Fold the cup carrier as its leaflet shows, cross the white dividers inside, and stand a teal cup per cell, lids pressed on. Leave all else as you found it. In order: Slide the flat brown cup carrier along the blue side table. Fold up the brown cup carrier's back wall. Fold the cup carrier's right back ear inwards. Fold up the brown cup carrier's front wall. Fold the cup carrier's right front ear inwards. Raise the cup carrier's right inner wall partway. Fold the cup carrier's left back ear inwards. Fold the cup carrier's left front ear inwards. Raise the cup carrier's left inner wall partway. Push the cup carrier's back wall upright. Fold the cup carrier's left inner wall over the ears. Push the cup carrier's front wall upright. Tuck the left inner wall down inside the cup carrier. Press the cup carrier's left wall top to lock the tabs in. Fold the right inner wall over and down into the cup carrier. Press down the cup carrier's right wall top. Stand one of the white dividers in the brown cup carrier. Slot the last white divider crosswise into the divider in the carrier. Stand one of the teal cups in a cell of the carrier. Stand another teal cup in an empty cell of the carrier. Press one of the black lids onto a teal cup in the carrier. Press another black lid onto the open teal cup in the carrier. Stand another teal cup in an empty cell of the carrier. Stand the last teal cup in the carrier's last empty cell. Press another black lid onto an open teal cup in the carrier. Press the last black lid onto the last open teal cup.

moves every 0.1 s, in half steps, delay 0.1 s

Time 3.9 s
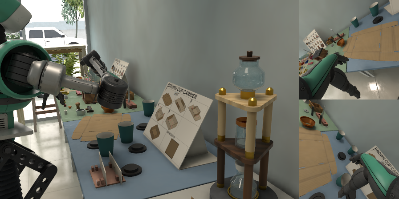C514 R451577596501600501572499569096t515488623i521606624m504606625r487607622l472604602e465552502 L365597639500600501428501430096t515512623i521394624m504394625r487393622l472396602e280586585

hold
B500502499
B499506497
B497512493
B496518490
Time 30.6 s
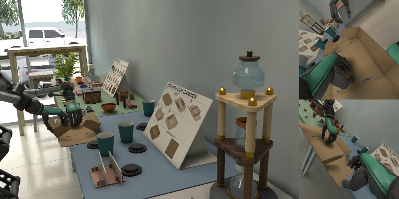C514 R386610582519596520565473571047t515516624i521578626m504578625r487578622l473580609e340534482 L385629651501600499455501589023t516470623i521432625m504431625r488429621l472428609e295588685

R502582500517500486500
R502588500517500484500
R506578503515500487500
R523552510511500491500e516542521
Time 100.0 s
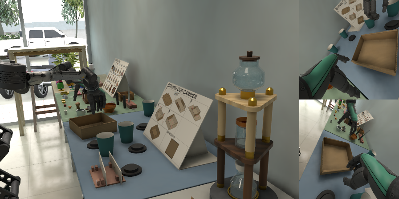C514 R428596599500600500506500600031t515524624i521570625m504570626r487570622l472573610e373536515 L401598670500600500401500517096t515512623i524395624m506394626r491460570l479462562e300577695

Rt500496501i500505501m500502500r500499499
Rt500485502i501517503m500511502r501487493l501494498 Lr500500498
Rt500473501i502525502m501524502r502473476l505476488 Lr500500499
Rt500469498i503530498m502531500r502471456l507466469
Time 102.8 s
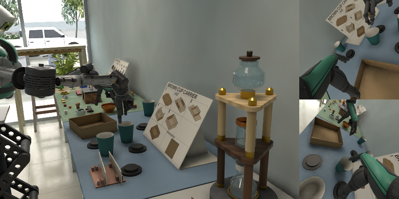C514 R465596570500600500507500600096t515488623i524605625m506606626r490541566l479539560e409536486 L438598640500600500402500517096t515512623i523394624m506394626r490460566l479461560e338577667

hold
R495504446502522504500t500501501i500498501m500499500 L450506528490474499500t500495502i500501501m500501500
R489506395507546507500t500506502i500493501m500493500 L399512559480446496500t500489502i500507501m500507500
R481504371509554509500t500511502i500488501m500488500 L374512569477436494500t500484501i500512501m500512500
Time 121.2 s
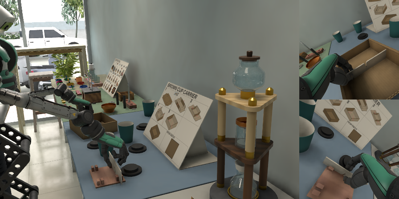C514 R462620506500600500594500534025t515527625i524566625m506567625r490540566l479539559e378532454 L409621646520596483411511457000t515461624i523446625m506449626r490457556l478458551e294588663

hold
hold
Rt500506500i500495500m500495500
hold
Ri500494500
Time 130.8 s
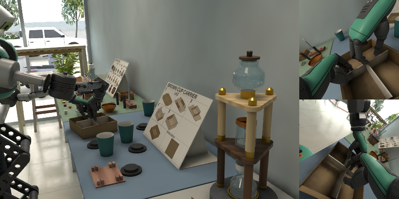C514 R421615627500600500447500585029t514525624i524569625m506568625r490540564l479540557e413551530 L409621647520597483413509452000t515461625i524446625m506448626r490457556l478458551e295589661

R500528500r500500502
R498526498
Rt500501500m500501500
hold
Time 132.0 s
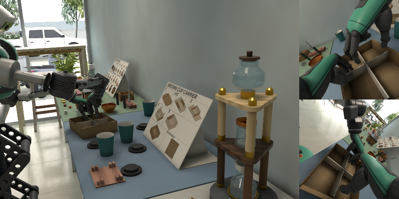C514 R425602623500600500454500589091t516493623i524599625m507598625r490540566l479539559e415545524 L410620647520596483413509452005t515464625i524443625m506445626r490457556l478458551e296589662

R586488424500548500500t500497500i500505500m500506500 L500492500t500512500i500487500m500485499
R595502417500552502500 L500464500t500516500i500483500m500482499r500502507l501502506
R595504417500552502500e496484428 L495434507500504500500t500518499i500481500m500482499l500501503
R593502418500552500500 L461436540508526505500t500518500i500482500m501483500r500500503l500500503
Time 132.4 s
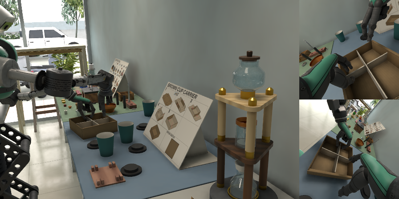C514 R442601608500600500486500599096t515490623i524604625m507604625r490540566l479539559e415542507 L409614647520596483413509452033t515477625i524429625m506429625r490459562l478460555e297588664

R593500420498554498500 L428450577517550511500t500512500i500489500r500500502l500500502
R593502420498554498500 L412456592519562512500r500500502
R586502424500550500500 L412454592519564512500e418352577
R554500451500530500500 L417454588519564510500l501500501e431392534
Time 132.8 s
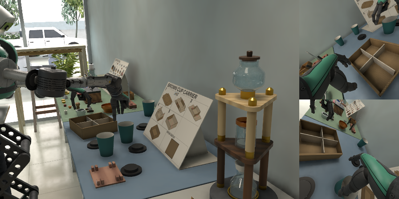C514 R462602590500600500526500597096t515490623i524604625m507604625r490540566l479539559e413540496 L394603663508599490401507487062t515492625i524415625m507415625r490459565l478460558e281562683

R519500482 L423456581519560510500r500501501e450450500
L449472555513538507500e471486492
L480490524504516504500l500501501
R500500502
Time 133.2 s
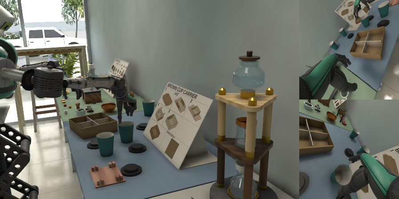C514 R467602586500600500534500594096t515490623i524604625m507604625r490540566l479539559e412540495 L381595677501600500402501522062t515492625i524415625m507415625r490460566l479460559e274556683

hold
hold
L498500500
hold
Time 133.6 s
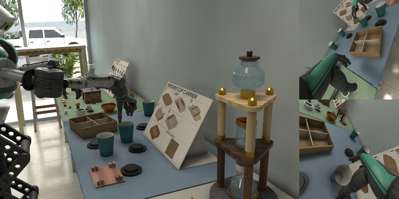C514 R467602586500600500534500594096t515490623i524604625m507604625r490540566l479539559e412540495 L381595677500600500403500523062t515492625i524415625m507415625r490460566l478461559e274555683

R498500500
hold
hold
hold
R500518500
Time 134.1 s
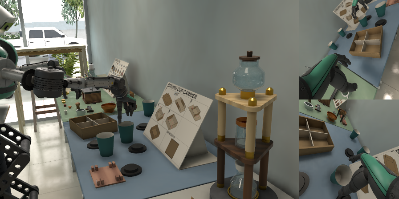C514 R467602586500600500534500594096t515490623i524604625m507604625r490540566l479539559e412540495 L381595677500600500403500523062t515492625i524415625m507415625r490460566l478461559e274555683

R500536500
R498540500
R500530500
R500528500e501504506
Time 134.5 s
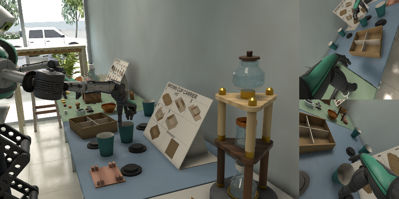C514 R467609586500600500534500594096t515490623i524604625m507604625r490540566l479539559e412543497 L381595677500600500403500523062t515492625i524415625m507415625r490460566l478461559e274555683

R500526500
R500514500
hold
hold
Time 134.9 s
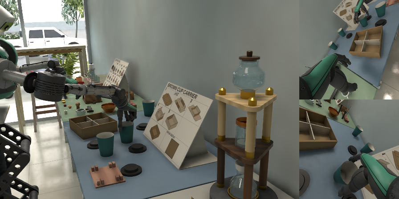C514 R467613586500600500534500594096t515490623i524604625m507604625r490540566l479539559e412544497 L381595677500600500403500523062t515492625i524415625m507415625r490460566l478461559e274555683

hold
R500500500
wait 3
Rt500509501i500495500m500494500
hold
Ri500495500m500494500
Rt499505500i500495500m500494500
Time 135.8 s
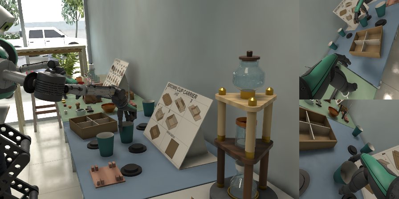C514 R467613586500600500534500594086t516498624i524599625m506599625r490540566l479539559e412544497 L381595677500600500403500523062t515492625i524415625m507415625r490460566l478461559e274555683

Rt499505500i500494500m500494500
Rt500506500i500495500m500494500
Rt500506500i500495500m500495500
Rt500505500i500495500m500495500
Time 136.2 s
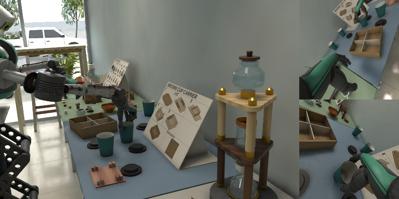C514 R467613586500600500534500594072t515505624i523592625m506591625r490540566l479539559e412544497 L381595677500600500403500523062t515492625i524415625m507415625r490460566l478461559e274555683

Rt500505500i500495500m500495500
Rt500499500i500495500m500500501
Rt500503500i500499500m500499500
Rt500508500i500497500m500497500r500500498l500500499
Rt501514500i500496500m500494499r500500497l501500497
hold
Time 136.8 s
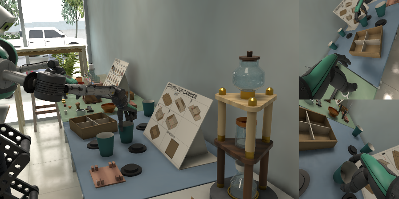C514 R467613586500600500534500594069t515506624i524589625m506590625r490540565l478539559e412544497 L381595677500600500403500523062t515492625i524415625m507415625r490460566l478461559e274555683

Rt501513500i500494501m500493500r500500497
Rr500500497l500500498
Ri499493500l500500498
Rm500493499r500500497l500500498
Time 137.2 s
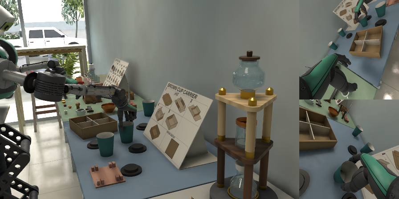C514 R467613586500600500534500594067t515507625i524588626m506589626r490540561l479540555e412544497 L381595677500600500403500523062t515492625i524415625m507415625r490460566l478461559e274555683

R500476500l500501498
R502436500r500501497l500501498
R496406502
R487402509r500501498l500501498
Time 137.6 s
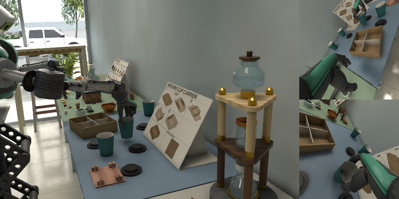C514 R467601586500600500534500594067t515507625i524588625m506589625r490541558l479541553e412539495 L381595677500600500403500523062t515492625i524415625m507415625r490460566l478461559e274555683

R466424525
R438462546500496500500e505476506
R417492559t500513499r499501499l500501499e505484512
R411498564500496502500e508492521
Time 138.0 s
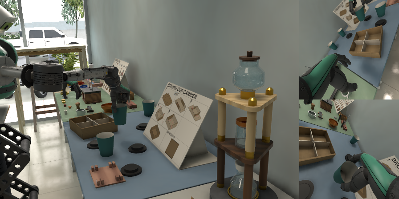C514 R455591595501600500532499595067t515507625i524588625m506589625r490541557l478541551e413534496 L381595677500600500403500523062t515492625i524415625m507415625r490460566l478461559e274555683

R411500564500494502500
R413500562500494500500
R413500562500496500500
R413498564500496502500
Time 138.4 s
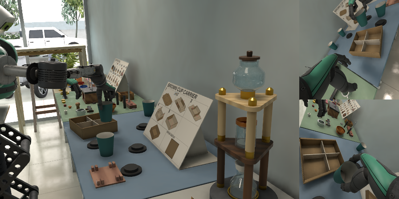C514 R436591609500600500529500596067t515507624i524588625m506589625r490542556l478542551e415534503 L381595677500600500403500523062t515492625i524415625m507415625r490460566l478461559e274555683

R411500564500494502500e509498553
R411500562500494500500e507496558
R413498562500496500500e505500562
R413500562500496500500e504504566
